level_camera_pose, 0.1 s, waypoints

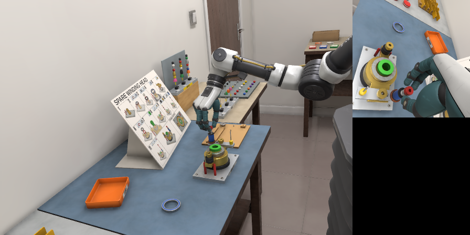R 64 439 984, 1 100 0, -75 1 -66, 17, tips 15 31 123, 24 63 125, 6 63 124, -10 41 57, -22 41 52. Base. Camera 567, -5 37 93, 99 13 0
R516610496501600500425501434017t500500500i500500500m500500500r500500500l500500500 B500500500

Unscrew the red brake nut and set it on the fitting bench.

R516610496501600500410500457020t500498501m500501501r500500505l501499504
